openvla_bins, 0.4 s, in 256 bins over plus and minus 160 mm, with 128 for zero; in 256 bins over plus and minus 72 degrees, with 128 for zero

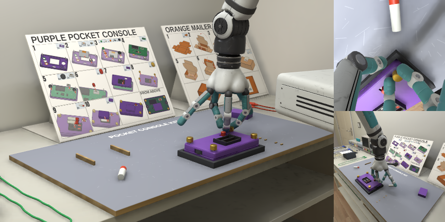R 149 35 1344, -2 97 25, 54 22 -81, 22, tips 0 -19 147, 112 -37 129, 18 6 144, -11 15 146, -112 -37 129. Base. Camera 424, 2 -97 -25

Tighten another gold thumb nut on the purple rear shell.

135 128 124 128 129 128 37 128 128 128 128 128 128 125 136 130 128 128 128 128 128 128 128 128 128
